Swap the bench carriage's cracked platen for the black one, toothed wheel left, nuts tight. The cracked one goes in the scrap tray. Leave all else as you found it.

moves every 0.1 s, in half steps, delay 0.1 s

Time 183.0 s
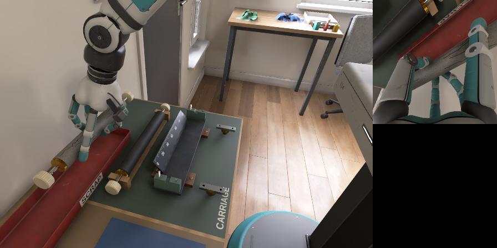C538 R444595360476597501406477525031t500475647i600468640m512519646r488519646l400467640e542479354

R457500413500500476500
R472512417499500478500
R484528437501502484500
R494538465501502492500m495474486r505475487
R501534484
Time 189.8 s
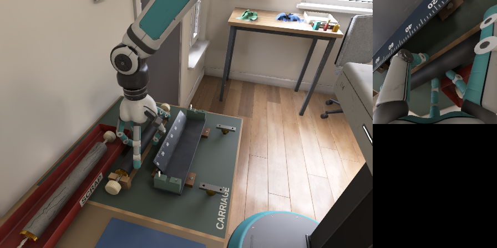C538 R474616378505600498404506527053t500465647i613463629m520528647r480528646l387463629e542481366

Rt500505500m497496500r502497500
Rt500508500m495493500r504494500
Rt500510500m494491500r506492500
Rt500505500m497496500r506492500
R501500502t500499500m499498500r503496500
Rt500508497i499500501m496494497r502496498l501500501
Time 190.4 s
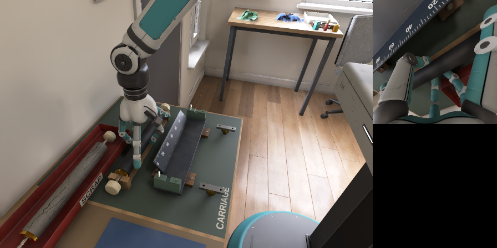C538 R474616378505600498404506527038t500473647i613463629m516522647r484522647l387463629e542481366

R503500500t500521489i495502504m490486491r508489492l504501504
R503498500t500530481i494502505m485479485r513481486l506502505
Rt500531479i494502505m485477484r514479485l506502506
R501494502t500530481i494502505l506502505
R501480502i494502505m487477485r512478486l506502505
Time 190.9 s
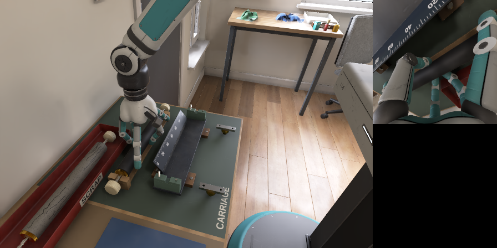C538 R474617378505600498404506527033t500476646i607465634m513521646r487521645l393465634e542482366

R501466502i494502504m487476485l506502505
R501452502501500502500i494502504
R501438502501500504500i493502504m488476485
R500420500501500509500i493502504
R506412498503500515500i493502504r511478486
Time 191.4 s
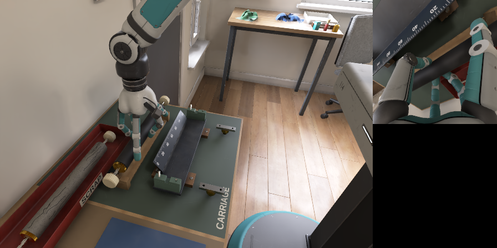C538 R474605378503600499404503527033t500476646i597469641m513521646r487521645l400467640e548472364

R518432494503498525500i494502503r511477486
R535462490503498532500
R548490488506498535500
R556504489507498537500
R566506489508500536500m489475485r511477486
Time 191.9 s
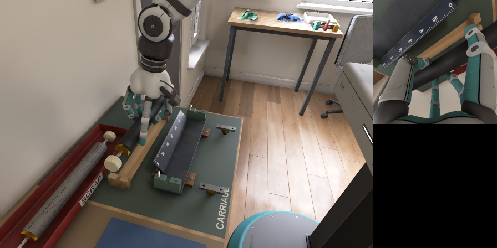C538 R479594376480598503406480526032t500476646i590471645m513520646r487520645l400467640e561458362

R575502491508500536500
R581494493511500536500
R584490497512500533500
R568504498511502526500
R547522501507502517500
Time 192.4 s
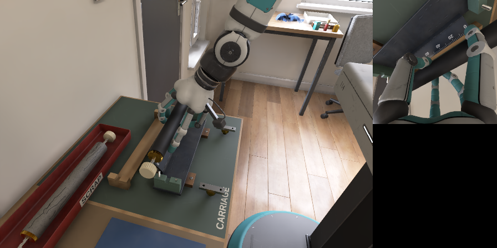C538 R500595374447584512419445522032t500475646i590471645m513520646r487520645l400467640e573449359

R526532501504500509500m490476485r510477486
R510528500502500503500
R503518500
R503506500
R503500500
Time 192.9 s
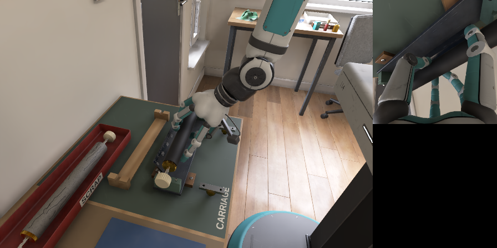C538 R505602374442580515423440520032t500475646i590471645m513520646r487520645l400467640e567453360

hold
Rm491475485r509477486
hold
hold
R504498502498500501500
R504502502497500502500
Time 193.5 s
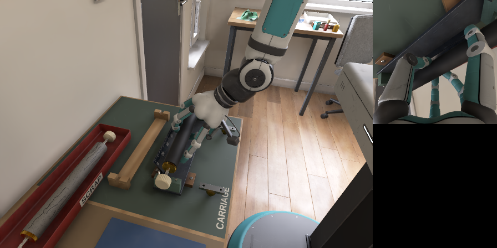C538 R505603374442580515423440520032t500475646i590471645m513519646r487520645l400467640e566454360

R504504502
R502504503t500530480m492475485r508477486
R504506502
R503510500
R503510500
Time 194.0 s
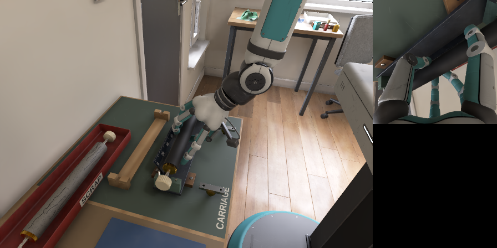C538 R505605374442580514423440521032t500475646i590470645m514519645r487519645l400467640e564455361

R503508500m492476486r507478487
R503510500
R503510500
R503508500
R503506500
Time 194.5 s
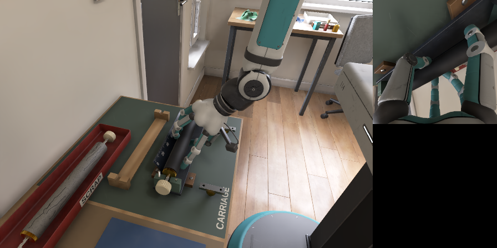C538 R505609374442580514423440521032t500475646i590470645m514519645r486519645l400467640e560458362

R504506502
R504504502
hold
Rm493475486r506477487
hold
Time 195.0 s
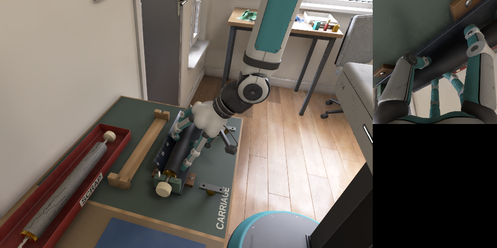C538 R505611374441580514423440521032t500475646i590470645m514519645r486519645l400467640e559460362

hold
R503500500t500517492m495488495r504489495
Rt500501500m499500500r500499500
Rt500499500m501500500r499500500
hold
Rt500499499m501499499r499500499
Rm501500499
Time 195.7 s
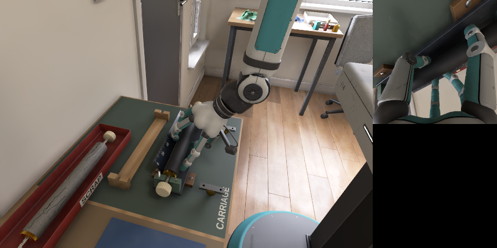C538 R505611374441580514423440521036t500473647i590471645m514521646r486521646l400467640e558460362

Rt500495500i501499499m504503500r497503500l499500499
Rt500495500i511496494m505505500r495504500l494498495
Ri516495490m505505501r495505501l493498495
Rt500499500i515495490m502503501r498503501l491497492
R507490500t500498500i511497492m502502500r498503501l492498493
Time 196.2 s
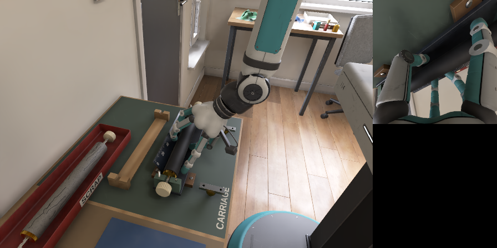C538 R505611374442580514423440521049t500468646i601467638m519526646r481526646l395466636e558460362

R516476498i508498494m501502500l494498494
R519460496496500498500t500497500i506499495m502502500l496499496
R518448494493498493500i503499497r499501500
R514448482488500487500t500497500m502502500r498502500
R511462457482502478500
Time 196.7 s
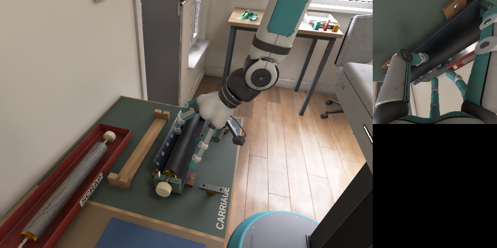C538 R508602373444582511421443523055t500465646i612464630m521529646r479528646l388464629e567453361

R510480446482504476500t500496500m502503500r498503500
R513496449486506478500r498503500l500500501
R513504453490508480500i501500500
R513506453492508481500m501501500l500500501
R519506444492510479500t500497500m502503500r498502500
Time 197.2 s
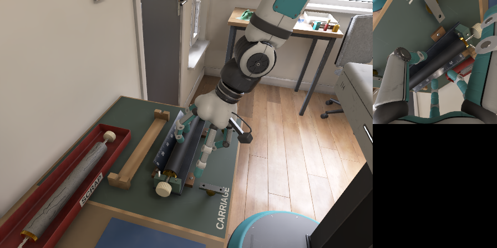C538 R512599359463593503413464534063t500460646i613463629m523531646r477532646l387463629e575448355

R527506434495516472500t500499500m501501500r500501500
R534504431501520467500t500496500m502503500r498503500l499499498
R539500435510524466500t500499500m501501500r499501500l498499498
R534508451515522470500t500496500m502504500r497503500l497499497
R522524469517518473500m502503500r498503500
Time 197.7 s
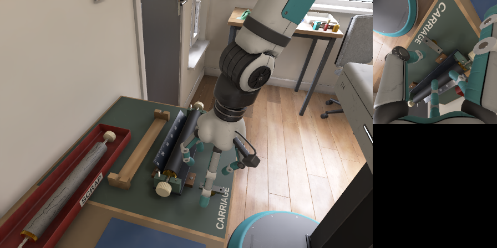C538 R521601342492599511414488550070t500457646i613463629m525535647r474535646l389464630e573449343

R512534486515512479500l498500498
R506532495511506487500
R504522499507502493500
R503510500502500496500l497499497
R501504502
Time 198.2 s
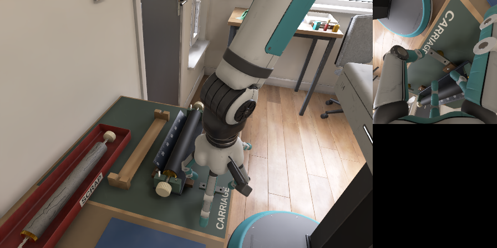C538 R523608340505598520416493554076t500454646i613463629m527537647r473537646l389464631e565455338

R501500502500500500500l497499497
Rl498499498
hold
hold
R503512500l500500499
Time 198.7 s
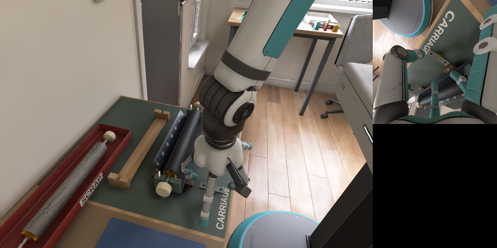C538 R523609340505598520416493554076t500454646i613463629m527537647r473537646l387463629e564456338

R503524500499500498500
R503528500
R503524500l498499498
R503516500l498499498
R501508502
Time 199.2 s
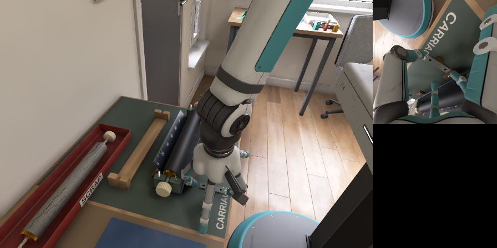C538 R523615340506598520416494554076t500454646i613463629m527537647r473537646l390464632e559460337

Rl496499496
hold
Rt500501500m499499500r501499500l497499497
Rt500504500m497496500r503496500
Rt500508500m495493500r505493500
Rt500510500m496495500r506492500
Rt500503499i499500501m498497499r502498499l498499498
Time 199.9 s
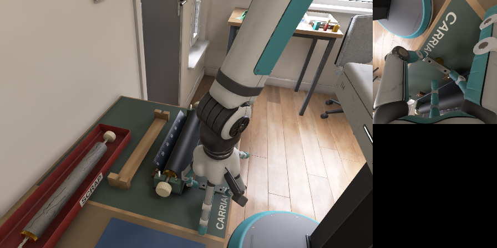C538 R523616340506598520416494554067t500458646i613463629m524534647r476534647l390464632e559461337

Rt500504498i496501503m497495498r502497498l501500500
Rt500507497i494502505m495492497r503496498l504501503
Ri494502505l506502505
Rt500508498i494502505m495491498r503496499l504502504
R503488500i494502505l503501502
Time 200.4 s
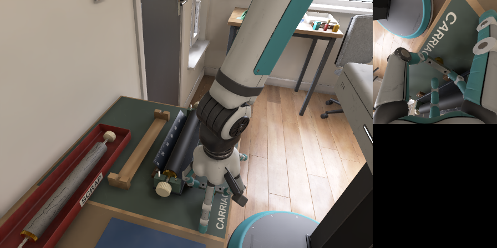C538 R523616340506598520416494554058t500462645i608465634m522533646r480527645l396466637e559461337

R503474500t500508498i494502504m496489497
R503454500i494502504m495489497r501498500l503501502
R498438501i494502504l504501503
R483430500i493502504m495488497
R461434501i493502504l502501501
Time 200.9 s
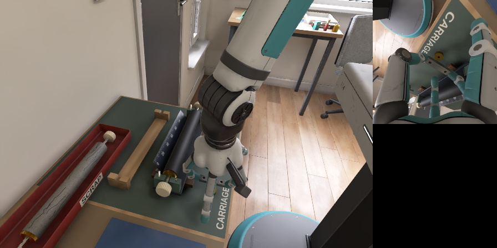C538 R523607340506598520416494554055t500463646i599468640m522533647r483524644l401468640e565455338

R431458500l498500499
R410484501i496501502
R409498504
R422500504
R452506502500500503500i498501501
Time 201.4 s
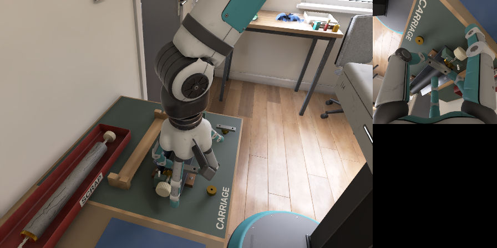C538 R504598340506598520416494554054t500463646i591470644m522533647r483524644l402468641e562457340

R478510501
R494510502
R500506503
hold
hold
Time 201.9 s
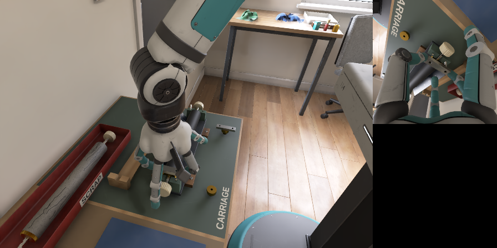C538 R496601340505598520416494554054t500463646i589471645m522533647r483524644l401468641e558461340

R503498500
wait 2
R501500502503498500500
R500502500504498502500
R500504500
R503502500
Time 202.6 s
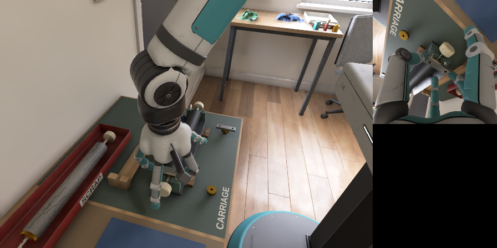C538 R496601340504598521415492553054t500463646i589471645m522533647r483524644l401468641e557462339

R503502500m496488496
R503502500
R501502502
R501502502
hold
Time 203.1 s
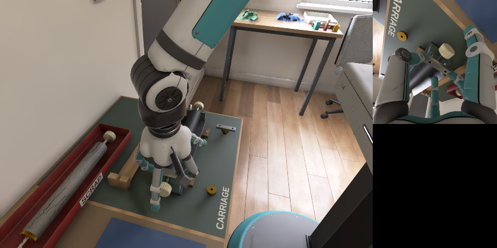C538 R496603340504598521415492553055t500463646i589471645m522532647r483524644l401468641e557462339

R504500502
hold
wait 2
R503500500
R503502500
R501504502
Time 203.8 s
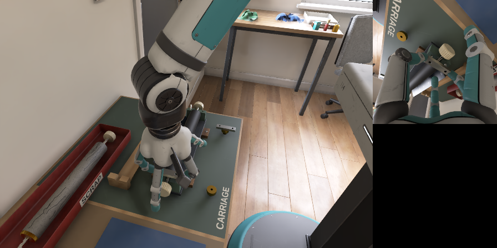C538 R496603340504598521416492553055t500463646i589471645m522532647r483524644l401468641e556462339

R502506503
R504506502
R503506500
R503506500
R501504502
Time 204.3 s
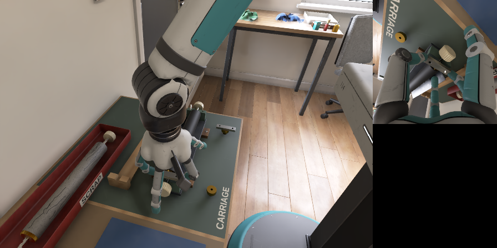C538 R496605340504598521416492553055t500463646i589471645m522532647r483524644l401468641e555463339

R501502502
R501502502
hold
R503500500
hold
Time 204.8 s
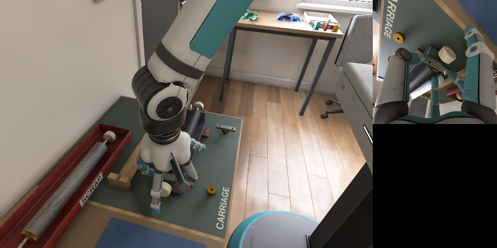C538 R496606340504598522415492553055t500463646i589471645m522532647r483524644l401468641e555464339

hold
hold
R504502502500500500500t500506499m497491498
Rt500502500m499497499
R503502500t500500499m500501500r499500500l499500500
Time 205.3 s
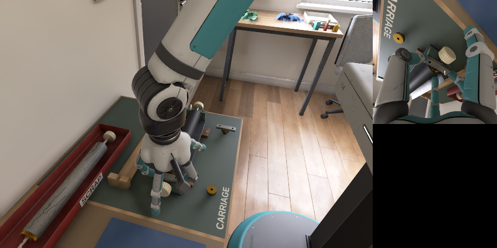C538 R496607340504598522415492553056t500462646i589471645m523532647r483525644l401468641e554464338

Rt500500499m500501500r499500500
Rt500499500r499500500
Rt500499500m501500500r498500500
Rt500497500m502502500r497502500l501500501
Rt500496500m503503500r496503501
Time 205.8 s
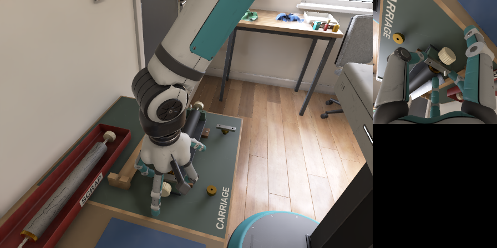C538 R496607340504598522415492553059t500460646i589471645m523534647r483526644l400468640e554465338

Rt500498500m502502500r496503501l501500500
Rt500501500
R501494502t500501501i523492484m499497500r496505502l486495488
R501482502t500501500m499497499r498503501
R503468500t500504499i515495490m496494498r502497500l487496490
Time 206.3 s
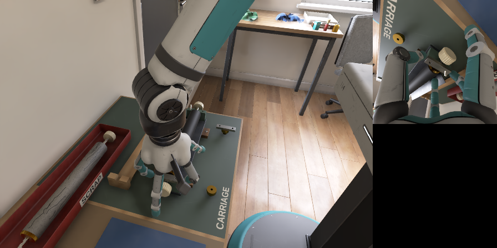C538 R496607340504598522415492553066t500459647i601467639m525535647r477531646l398467639e555464339

R507462500500496500500t500503500i507498494m498497500r501499501l492497493
R514464499497492500500t500501500m500499500r500500501
R528478497492482499500t500504499i500501500m498497499r502498499l498499498
R544490496486472498500t500502500i501500499m499498500r502498500l498500498
R554496493483464500500t500503501m498497501r502497500l499500499
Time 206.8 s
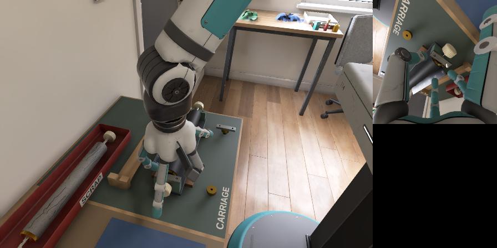C538 R499599339503598519412494547060t500462646i612464630m523531646r478530646l388463630e560459340

R558498495483462500500t500503501m498498501r502497501
R559500497485462503500t500504500m497497500r502496500
R559502497486462505500t500505500m497496500r503496500
R556510499488464504500t500505500m497496500r503496500
R551524503491468501500t500504500m497496500
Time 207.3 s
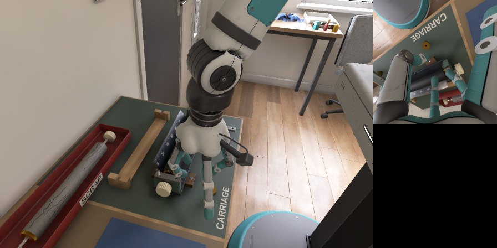C538 R515600337497600504401496511047t500469646i612464629m519526647r482524647l388464629e571450344

R537540503494478499500t500501500m499499500r501499500
R518550502496488495500t500504498i498500502m498497498r503496498l502500501
R508544501498496494500t500501500i501500500m499499500r501499500l500500499
R504530502499500496500t500501500m499499500r501499500l499500499
R503514500500500497500t500503499i499500501m498497499r502497499l501501501
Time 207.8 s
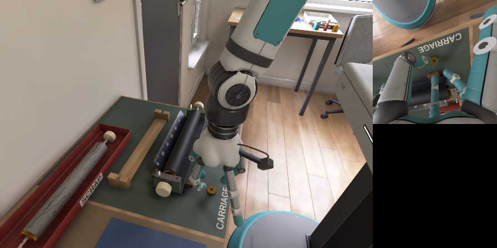C538 R522610337499600500400499497038t500473645i612464630m516523646r485521646l389464630e565455344

R503506500t500508497i495501504m495493497r504494497l503501503
Rt500499500i501499499m501501500r499501500l499500500
R501500502t500497502m501502502
Rm502503502r497504502l498499498
hold
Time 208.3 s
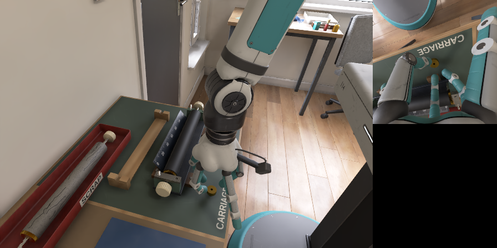C538 R522613337500600500400500497036t500474646i612463630m516522646r485520646l387464629e562457343

hold
R504510502
R507522503t500501500m499499500r501499500
R504526502t500503499m498498499r502498499l501500501
R501520502t500501500m500499500r500499500l500500501
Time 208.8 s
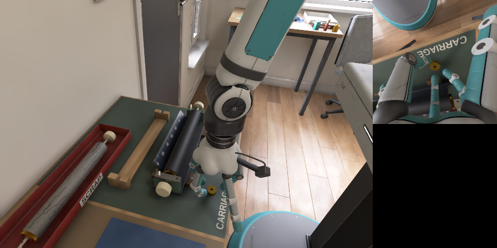C538 R522616337500600500400500497037t500474646i612463629m515522646r485521646l387463629e560458343

R504514502
R503508500t500500501m500499501r500500501
Rt500504500m497497500r503497500
Rt500505500m497496500r503496500l499500499
Rt500505500m497496500r503496500
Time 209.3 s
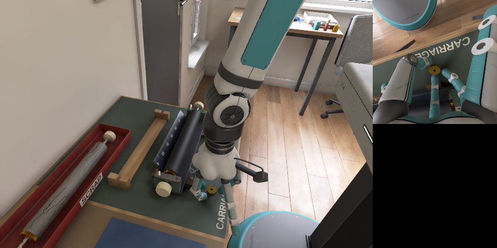C538 R522619337500600500400500497031t500477647i612463629m514519647r486519647l389464631e557461343

Rt500505500m497496500r503496500
Rt500502499m499498499r501498499
Rt500505497i499501501m497496497r503496497l500500499
Rt500509495i496502504m495493496r505493496l503501502
R502496503t500510495i493502506m495493496r506492496l505502505
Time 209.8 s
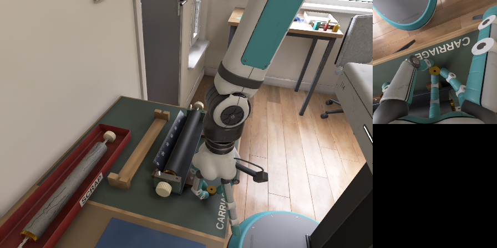C538 R522619337500600500400500497021t500482646i611464631m511515646r489515646l392465634e558461343

R504476502i494502505r505493496l505501504
R503452500i494502505l504501503
R500430500500498500500i494502505l504501503
R498420501500492500500i494502505
R490428503500468500500
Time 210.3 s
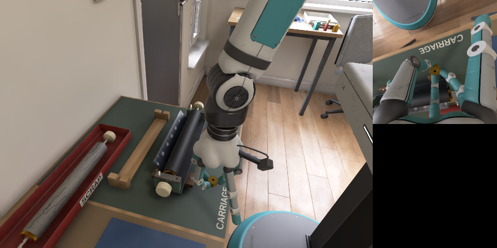C538 R522608337500600500400500495020t500483646i603467638m511515646r489515646l398467639e565455344

R480444502500442500500
R471464501500430500500
R471482501500426500500
R472492503500424500500
R472496503500422500500
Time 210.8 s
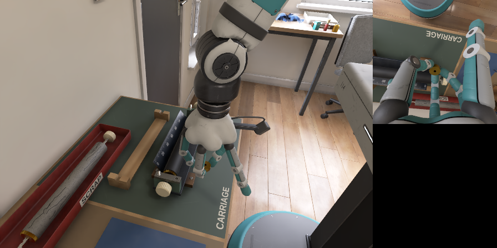C538 R516597337500600500419500442020t500483646i598468641m511515646r489515646l399467640e572449345

R472498503500424500500
R472498503500424500500
R474498501501424502500
R474498501500424503500
R474498501498424501500
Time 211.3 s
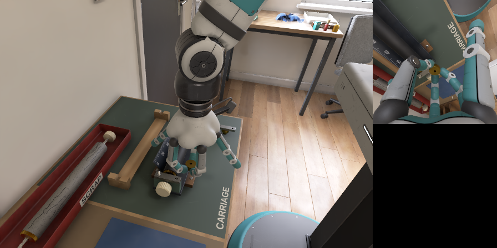C538 R507597338500600500484500401020t500483646i598468642m511515646r489515646l399467640e567453345

R474498504500424500500
R474498504501422502500
R475498503500422500500
R475496503500424500500
R474498504501424502500
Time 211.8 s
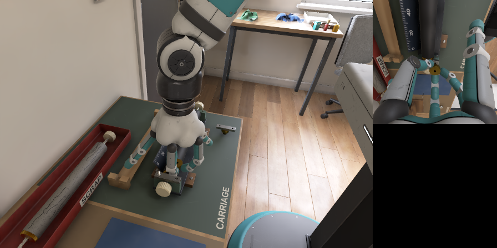C538 R500597338500600500548500412020t500483646i598468642m511515646r489515646l399467640e564455345

R475498503500424500500
R477498502498424501500
R475498503498424501500
R478502504500430500500
R484506504501448502500
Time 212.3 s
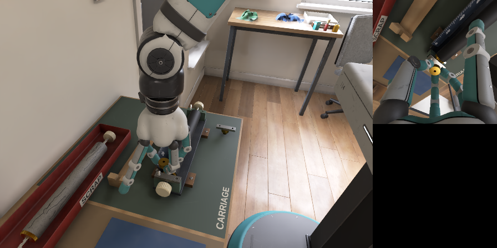C538 R492597339500600500594500465020t500483646i598468642m511515646r489515646l399467640e560458346

R491510504500466503500
R497508502498482501500
R501506502500494500500
hold
hold
